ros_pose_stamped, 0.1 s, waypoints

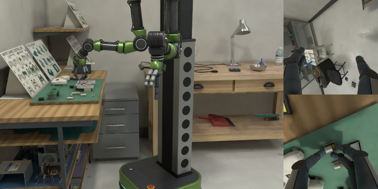R 390 -394 41, 0 0 -100, -73 68 0, 16, tips 0 -20 144, 12 19 146, -12 6 146. L 346 470 131, 43 40 -81, -60 -54 -59, 126, tips 0 75 145, 12 -74 147, -12 -74 147. Base. Camera 1059 1621 474, -48 -84 -26, -87 50 -1
right_pose: {position: {x: 0.3898, y: -0.3941, z: 0.0406}, orientation: {x: -0.398, y: 0.917, z: 0.000, w: 0.000}}
right_gripper: {position: 0.0155}
right_thumb: {thumb_x: 0.0000, thumb_y: -0.0201, thumb_z: 0.1445}
right_index: {index_x: 0.0115, index_y: 0.0192, index_z: 0.1463}
right_middle: {middle_x: -0.0115, middle_y: 0.0058, middle_z: 0.1456}
left_pose: {position: {x: 0.3459, y: 0.4701, z: 0.1305}, orientation: {x: -0.869, y: 0.387, z: -0.121, w: 0.285}}
left_gripper: {position: 0.1261}
left_thumb: {thumb_x: 0.0000, thumb_y: 0.0752, thumb_z: 0.1454}
left_index: {index_x: 0.0115, index_y: -0.0741, index_z: 0.1465}
left_middle: {middle_x: -0.0115, middle_y: -0.0741, middle_z: 0.1465}
base: {forward: 0.0000, left: 0.0000, turn_left: 0.000}

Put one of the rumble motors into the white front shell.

right_pose: {position: {x: 0.3895, y: -0.3719, z: 0.0899}, orientation: {x: -0.404, y: 0.915, z: 0.003, w: -0.001}}
right_gripper: {position: 0.0145}
right_thumb: {thumb_x: 0.0000, thumb_y: -0.0194, thumb_z: 0.1442}
right_index: {index_x: 0.0115, index_y: 0.0179, index_z: 0.1458}
right_middle: {middle_x: -0.0115, middle_y: 0.0063, middle_z: 0.1458}
left_pose: {position: {x: 0.3458, y: 0.4702, z: 0.1305}, orientation: {x: -0.868, y: 0.387, z: -0.120, w: 0.287}}
base: {forward: 0.0000, left: 0.0002, turn_left: 0.000}
